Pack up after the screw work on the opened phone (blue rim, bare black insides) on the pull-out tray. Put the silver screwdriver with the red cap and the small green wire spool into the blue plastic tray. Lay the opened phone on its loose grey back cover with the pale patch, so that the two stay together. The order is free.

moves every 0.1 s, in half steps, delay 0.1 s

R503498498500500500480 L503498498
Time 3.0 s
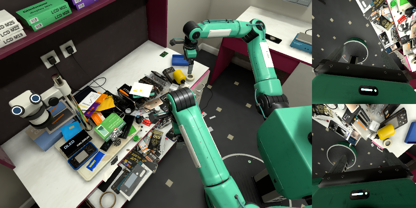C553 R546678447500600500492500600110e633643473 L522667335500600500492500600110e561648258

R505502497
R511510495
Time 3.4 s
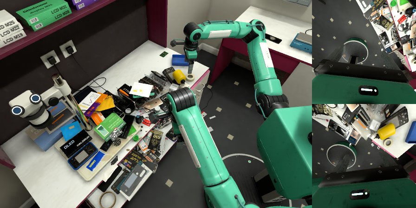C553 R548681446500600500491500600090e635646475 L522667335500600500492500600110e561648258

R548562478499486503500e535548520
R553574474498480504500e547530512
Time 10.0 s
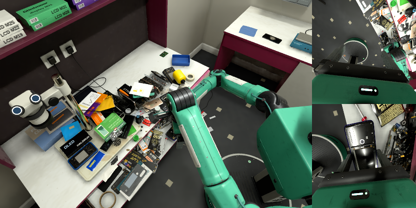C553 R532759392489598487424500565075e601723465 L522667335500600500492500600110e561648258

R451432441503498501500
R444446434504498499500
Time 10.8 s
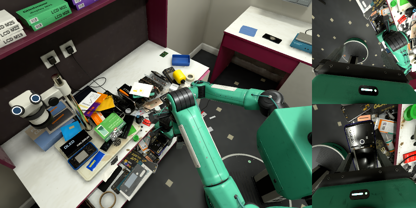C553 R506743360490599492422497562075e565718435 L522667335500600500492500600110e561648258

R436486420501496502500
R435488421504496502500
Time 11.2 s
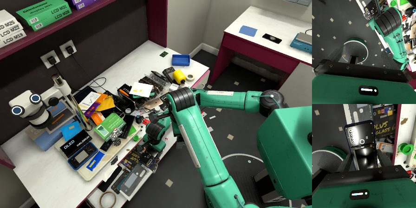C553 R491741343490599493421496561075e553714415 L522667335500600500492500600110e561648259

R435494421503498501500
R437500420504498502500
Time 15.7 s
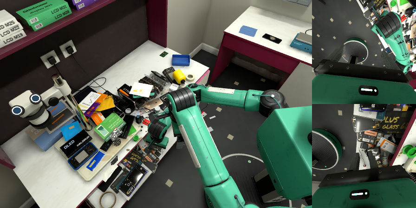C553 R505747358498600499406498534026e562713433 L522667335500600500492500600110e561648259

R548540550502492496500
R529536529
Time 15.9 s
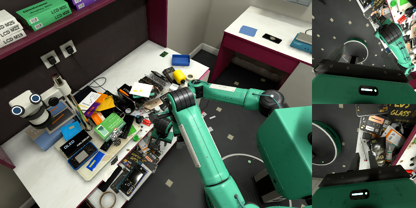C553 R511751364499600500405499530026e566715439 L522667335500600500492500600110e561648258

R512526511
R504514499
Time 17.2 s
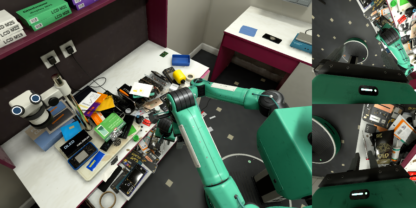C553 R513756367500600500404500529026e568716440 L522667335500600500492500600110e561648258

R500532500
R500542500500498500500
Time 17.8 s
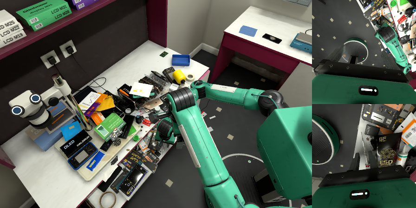C553 R513768367500600500404500528026e570721440 L522667335500600500492500600110e561648258

hold
hold
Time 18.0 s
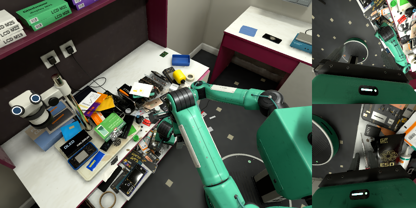C553 R512770367500600500404500528026e570722440 L522667335500600500492500600110e561648258

R501498497500500500474
hold
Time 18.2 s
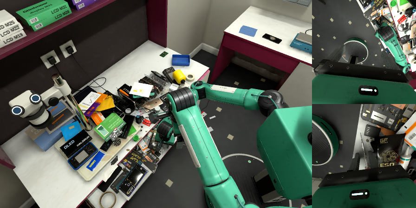C553 R512770367500600500404500528026e570722440 L522667335500600500492500600110e561648258

hold
hold
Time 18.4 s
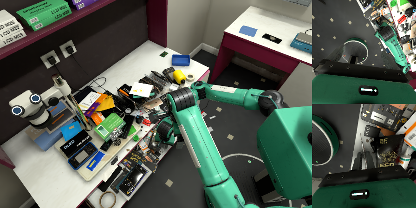C553 R512770367500600500404500528008e570722440 L522667335500600500492500600110e561648258

hold
hold
R502488499
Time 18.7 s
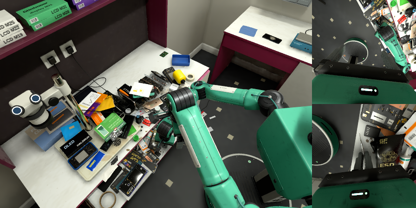C553 R512770367500600500404500528007e570722440 L522667335500600500492500600110e561648258

R502478499
R502456499
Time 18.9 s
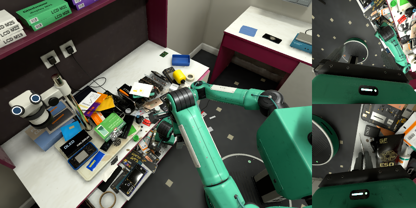C553 R512768367500600500404500528007e570721440 L522667335500600500492500600110e561648258

R502436503
R503416512
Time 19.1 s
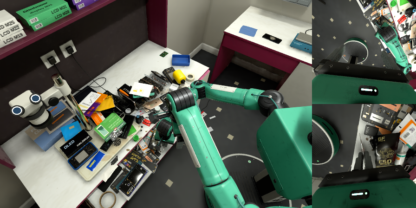C553 R512761367500600500404500528007e569718440 L522667335500600500492500600110e561648258

R505402521500504500500
R507398532500510500500e498440526
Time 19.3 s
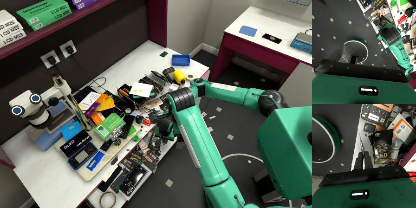C553 R513751370500600500404500529007e568714442 L522667335500600500492500600110e561648258

R510402544500516500500e505424535
R515408555500520500500e516418545
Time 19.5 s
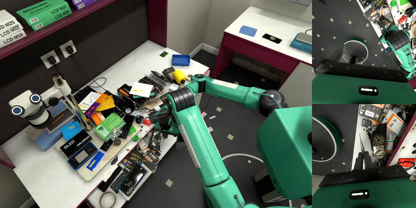C553 R513740374500600500406500535007e569706446 L522667335500600500492500600110e561647258

R519418564502522499500e527432547
R521428575502522499500e538442549
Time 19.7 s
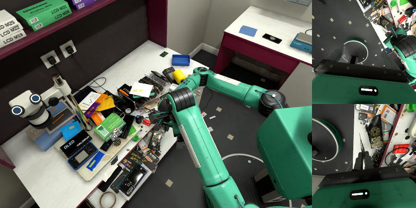C553 R515731382500600500410500543007e572698452 L522667335500600500492500600110e561648258

R521438582500522500500e545450549
R520446588500524500500
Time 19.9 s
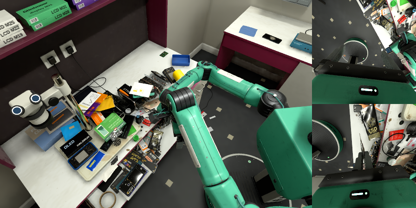C553 R517724391500600500413500550007e578692458 L522667335500600500492500600110e561648259

R521454592500524500500
R523464598500522500500
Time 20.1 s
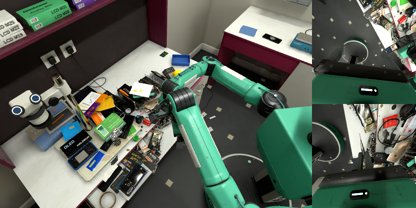C553 R519719401500600500419500558007e584690463 L522667335500600500492500600110e561648259

R525472601500522500500
R526478603502522499500
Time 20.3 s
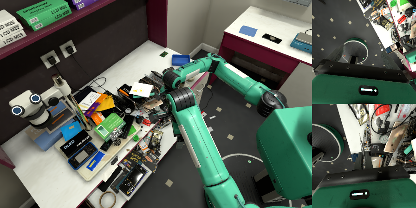C553 R522716413499600499424500565007e592689468 L522667335500600500492500600110e561648259

R527482605502522499500
R526488603500522500500e564488531
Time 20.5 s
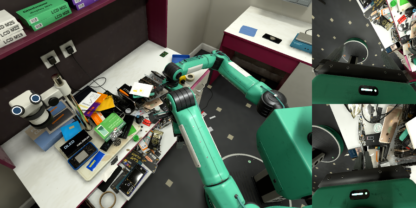C553 R525715425500600500430500571007e599688473 L522667335500600500492500600110e561648259

R525492601500522500500e565490529
R528494602502522499500e563490525
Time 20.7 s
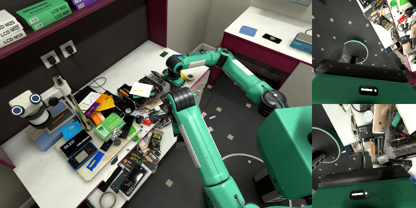C553 R527714436500600499436500577007e607686476 L522667335500600500492500600110e561648258

R528496602502524499500
R525494601501524502500
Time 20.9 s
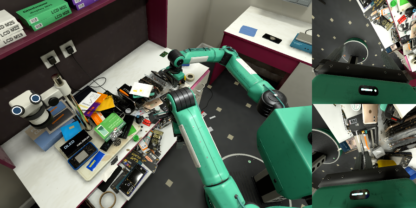C553 R530714448500600500443501582007e614685478 L522667335500600500492500600110e561648258

R523492603501522502500
R522490601502522499500
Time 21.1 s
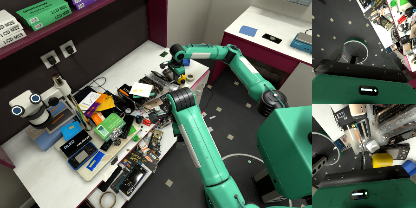C553 R532713459500600499450500587007e620685480 L522667335500600500492500600110e561648258

R522490601502522499500
R524492600501522502500
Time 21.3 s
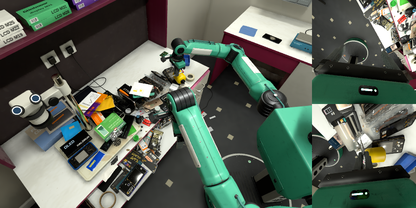C553 R535712471500600500458501591007e623684481 L522667335500600500492500600110e561648258

R525492599501522502500
R526492600502522499500
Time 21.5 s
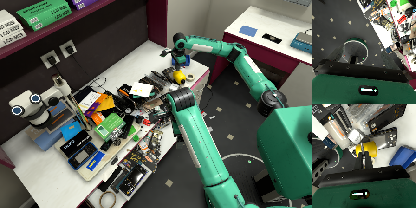C553 R537712482500600499466501594007e627684482 L522667335500600500492500600110e561648258

R526494603502522499500
R524498604501524502500
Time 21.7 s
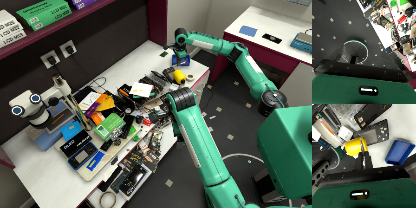C553 R540712494500600499474501597007e628683482 L522667335500600500492500600110e561648258

R526500603503524501500
R527502605502522499500
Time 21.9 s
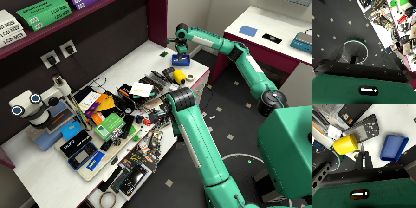C553 R542712506500600499483501599007e629683482 L522667335500600500492500600110e561648258

R526506603502522499500
R525514599503522501500
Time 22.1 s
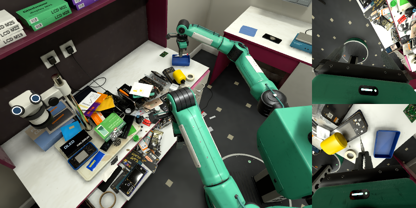C553 R545713517500600499492501600007e627683482 L522667335500600500492500600110e561648258

R523524595503522501500
R521538592503518501500
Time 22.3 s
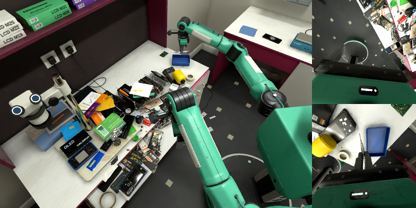C553 R548716528500600499500501600007e625684481 L522667335500600500492500600110e561648258

R518552584503514501500
R511562560503510501500
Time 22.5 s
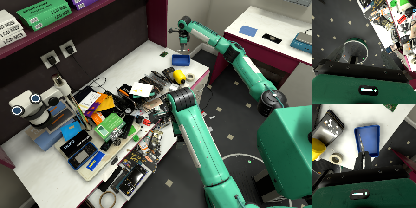C553 R550722538500600499506501600007e621685480 L522667335500600500492500600110e561648258

R507564536
R506548516
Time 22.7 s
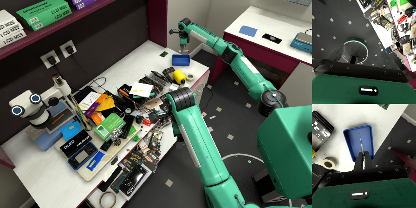C553 R551729543500600500508500600007e619686480 L522667335500600500492500600110e561648258

R504528502
R502512496
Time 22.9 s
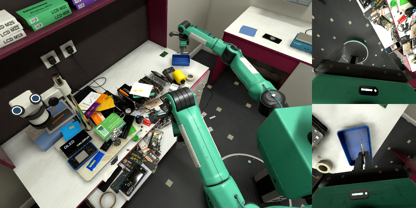C553 R551733543500600500508500600007e619687480 L522667335500600500492500600110e561648258

hold
hold
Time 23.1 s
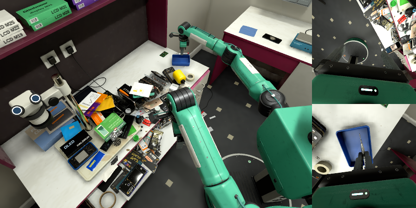C553 R551733543500600500508500600007e620687480 L522667335500600500492500600110e561648258

hold
R501506497
R502516496500502500500
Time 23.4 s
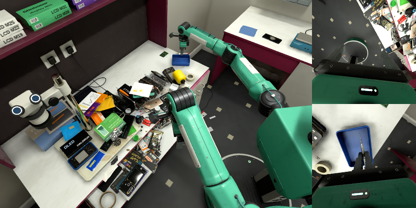C553 R551734543500600500508500600007e619687480 L522667335500600500492500600110e561648258

R501532494
R504542495
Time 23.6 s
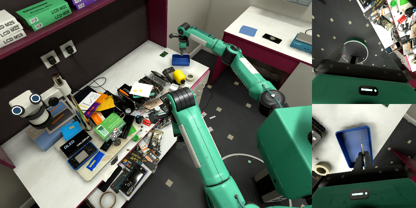C553 R551737543500600500509500600007e620688480 L522667335500600500492500600110e561648258

R502540496
R502532496
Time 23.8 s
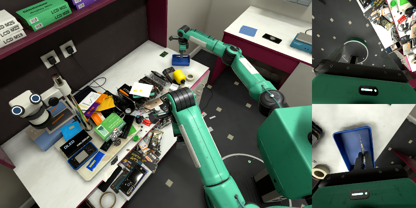C553 R551742543500600500509500600007e621689480 L522667335500600500492500600110e561648258

R502522496
R502514496
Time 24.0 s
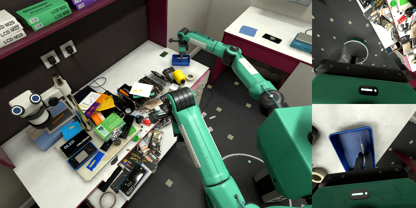C553 R551746543500600500509500600007e621689480 L522667335500600500492500600110e561648258

hold
R503498498500500500514
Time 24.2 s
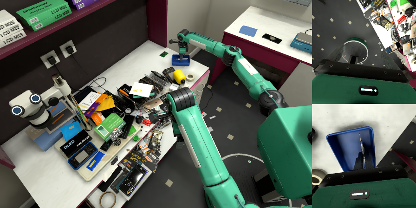C553 R551747542500600500509500600007e621689480 L522667335500600500492500600110e561648258

R503496498500500500513
hold
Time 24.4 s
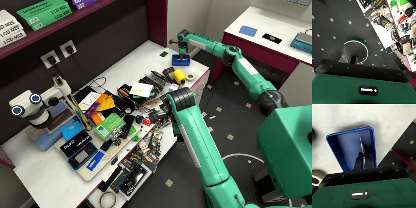C553 R551747543500600500509500600019e621689480 L522667335500600500492500600110e561648258

hold
hold
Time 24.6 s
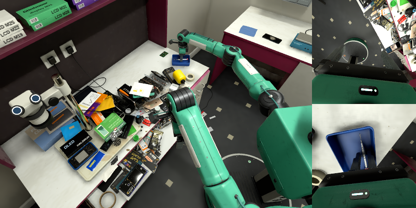C553 R551747542500600500509500600020e621689480 L522667335500600500492500600110e561648258

hold
R501484497
R501468497
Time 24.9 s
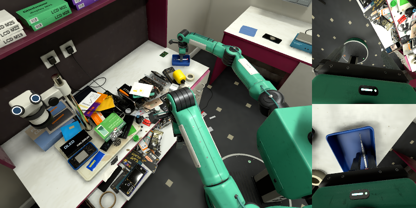C553 R551746542500600500509500600020e621689480 L522667335500600500492500600110e561648258

R499446491
R494428484
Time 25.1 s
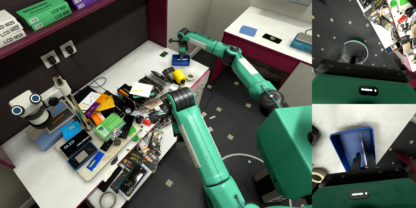C553 R550741542500600500509500600020e621688480 L522667335500600500492500600110e561648258

R487412470500502500500
R482406452500504500534
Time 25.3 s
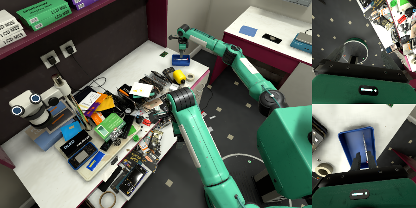C553 R549731539500600500509500600020e621687480 L522667335500600500492500600110e561648258

R475418435500506500500
R470434419500508500500
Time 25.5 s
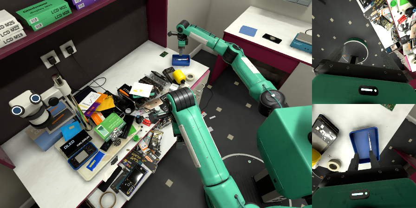C553 R546722532500600500511500599052e622686481 L522667335500600500492500600110e561648258

R462450407500510500500e496492498 Le500500507
R458460405500510500500
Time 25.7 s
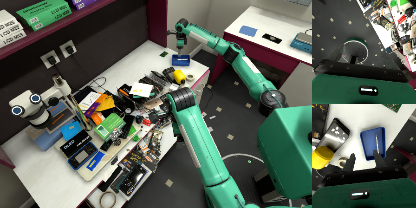C553 R542717522500600501515499599054e622685481 L522667335500600500492500600110e561648258

R457468404498510501500
R455478400498510501500
